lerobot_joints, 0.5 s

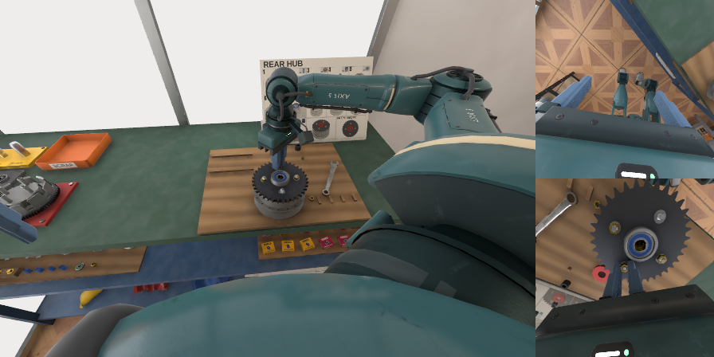R joints 83 72 -85 115 -92 90 32, 399 -327 114, 0 0 -100, -20 98 0, 12. L joints 105 48 -81 116 -72 103 -109, 377 177 261, 0 0 -100, 0 -100 0, 110. Torso joints 412. Base. Head -38 47. Camera 92 -49 490, 54 -42 -73, -61 -79 0
{"right_j1.pos": 83.3, "right_j2.pos": 71.5, "right_j3.pos": -85.0, "right_j4.pos": 114.6, "right_j5.pos": -92.4, "right_j6.pos": 89.8, "right_j7.pos": 31.7, "right_grip.pos": 11, "left_j1.pos": 104.6, "left_j2.pos": 47.9, "left_j3.pos": -81.2, "left_j4.pos": 116.1, "left_j5.pos": -72.2, "left_j6.pos": 102.9, "left_j7.pos": -108.9, "left_grip.pos": 100, "t1.pos": 411.8, "forward.pos": 0.0, "left.pos": 0.0, "turn_left.pos": 0.0, "pan.pos": -37.9, "tilt.pos": 46.6}

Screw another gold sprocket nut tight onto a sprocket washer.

{"right_j1.pos": 81.0, "right_j2.pos": 71.5, "right_j3.pos": -82.3, "right_j4.pos": 114.9, "right_j5.pos": -92.9, "right_j6.pos": 90.5, "right_j7.pos": 90.6, "right_grip.pos": 0, "left_j1.pos": 104.6, "left_j2.pos": 48.0, "left_j3.pos": -81.2, "left_j4.pos": 116.1, "left_j5.pos": -72.2, "left_j6.pos": 102.9, "left_j7.pos": -108.9, "left_grip.pos": 100, "t1.pos": 411.8, "forward.pos": -0.2, "left.pos": 0.0, "turn_left.pos": 0.0, "pan.pos": -37.8, "tilt.pos": 46.6}
